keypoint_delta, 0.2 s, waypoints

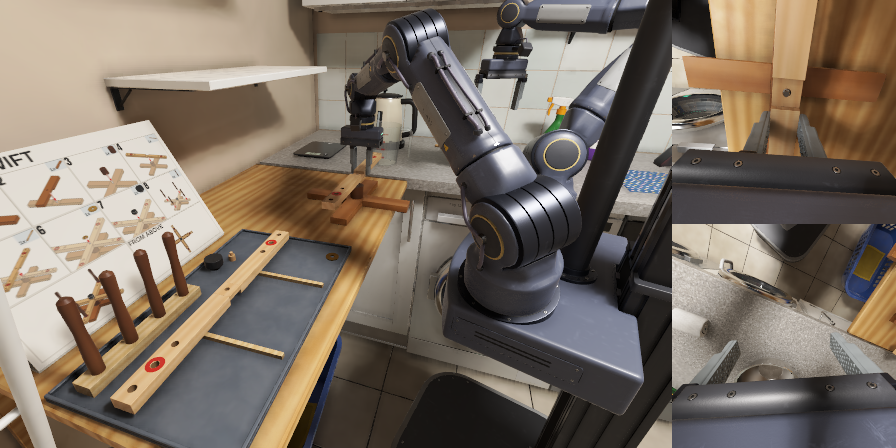R 455 145 1000, 0 100 0, -99 0 -15, 110. L 71 309 932, 0 100 0, -94 0 35, 31. Base. Camera 401, 0 46 89, 100 1 0

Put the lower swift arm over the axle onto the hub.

R500500500500500500500500500 L502500500529500488470500510 B500500500
